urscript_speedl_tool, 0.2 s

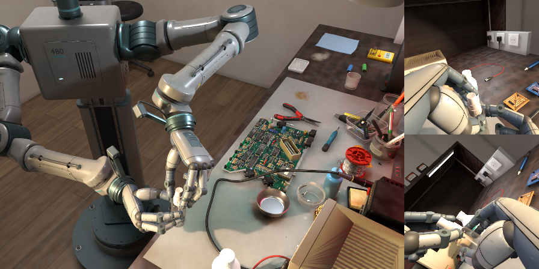R -50 584 446, 100 -5 -6, -6 1 -100, 23, tips 14 28 122, 25 67 122, 5 66 123, -8 29 65, -17 31 56. L -46 545 447, -25 83 -51, -69 21 69, 33, tips 15 -24 122, 24 -71 123, 6 -71 123, -9 -31 78, -18 -32 70. Camera 694, 0 65 76, 100 0 0

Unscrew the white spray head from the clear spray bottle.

speedl(in_tool([0.002, 0.005, 0.002, 0.50, 0.00, 0.02]), a=5) # right
rq_move(233) # right
set_thumb([0.000, 0.000, 0.000]) # right
set_index([0.000, 0.000, 0.000]) # right
set_middle([0.000, 0.000, 0.000]) # right
set_ring([0.000, 0.000, 0.000]) # right
set_little([0.000, 0.000, 0.000]) # right
speedl(in_tool([-0.006, 0.000, 0.000, -0.29, 0.13, 0.58]), a=5) # left
rq_move(166) # left
set_thumb([0.000, 0.000, 0.000]) # left
set_index([0.000, 0.000, 0.000]) # left
set_middle([0.000, 0.000, 0.000]) # left
set_ring([0.000, 0.000, 0.000]) # left
set_little([0.000, 0.000, 0.000]) # left
